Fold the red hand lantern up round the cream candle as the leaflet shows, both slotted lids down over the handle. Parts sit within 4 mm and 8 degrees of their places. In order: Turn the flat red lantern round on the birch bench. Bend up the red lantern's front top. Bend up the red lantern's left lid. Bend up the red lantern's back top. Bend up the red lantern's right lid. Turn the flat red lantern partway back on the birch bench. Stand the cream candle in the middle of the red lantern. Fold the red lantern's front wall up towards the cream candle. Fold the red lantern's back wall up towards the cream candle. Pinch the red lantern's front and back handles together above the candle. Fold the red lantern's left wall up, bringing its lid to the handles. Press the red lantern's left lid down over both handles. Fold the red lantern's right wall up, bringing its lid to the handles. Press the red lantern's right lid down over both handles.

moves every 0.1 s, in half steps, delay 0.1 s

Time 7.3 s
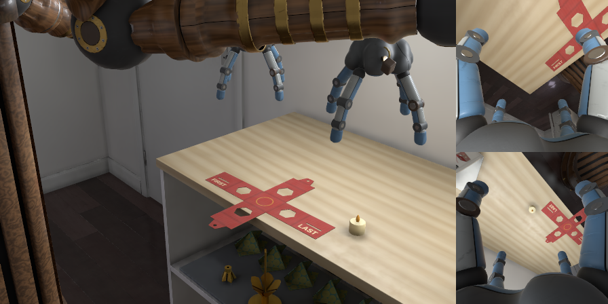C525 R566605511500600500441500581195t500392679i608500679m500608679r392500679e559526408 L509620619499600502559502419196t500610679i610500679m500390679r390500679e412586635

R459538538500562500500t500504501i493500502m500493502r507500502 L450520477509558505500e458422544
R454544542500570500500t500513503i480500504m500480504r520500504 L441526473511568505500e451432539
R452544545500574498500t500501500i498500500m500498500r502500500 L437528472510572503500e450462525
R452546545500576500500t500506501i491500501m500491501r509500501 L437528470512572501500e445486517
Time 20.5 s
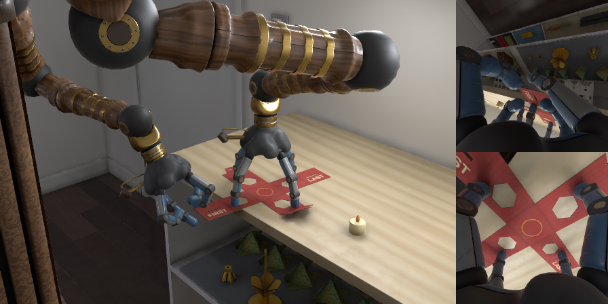C525 R517676574500600500571500570193t500394678i606501678m501606678r393499679e556566486 L472683546546587480420550534015t500500679i534500632m500466632r466500632e358612622

R500506496500496500500i499498501r502503501 L519486514500502498500
L511476509497500492500
Ri498497501 L505464506497500488500
Rr502503500 L505460506495500486500
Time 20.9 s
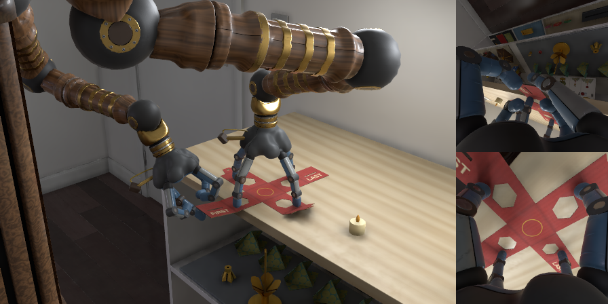C525 R517676574500600500570500571192t500394678i606501679m501606679r393500679e556566486 L476679549549585479422553533015t500501679i534500632m500466632r466500632e356609624

Rt500501501m499498501 L507462507495500486500
L511464511495500486500
Rm499497501r502501501 L515466515495500486500
L520472516493500487500
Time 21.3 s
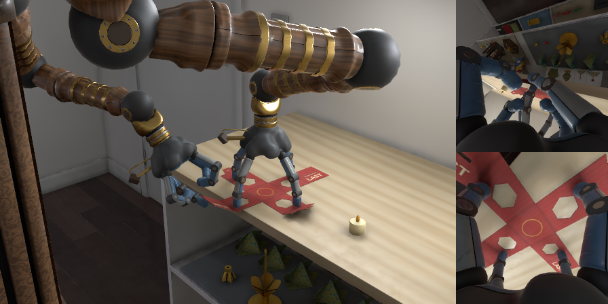C525 R517676574500600500570500572192t500394679i606499679m500606679r394502679e556566486 L478670551557578475428562531015t500501679i534500632m500466632r466500632e351606625

L519480514495500486500
L509492507497500492500t500499500
Rr502500500 L496504496
L482522482503500506500
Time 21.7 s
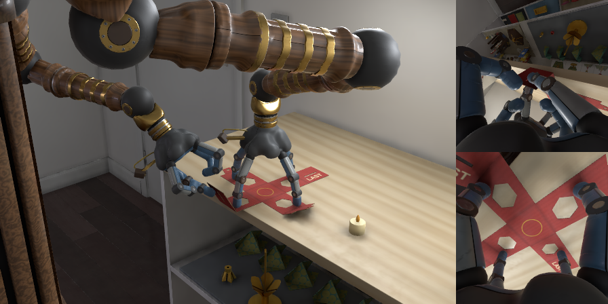C525 R517676575500600500570500572192t500394679i606499679m500606679r394501679e556566486 L481667554562574473433568529015t500500679i534500632m500466632r466500632e348604626

Ri498500500r502499500 L469536469505500512500
L462536463507500513500
Rr502499501 L460530461507500515500
Rt500502500 L465520467505500514500
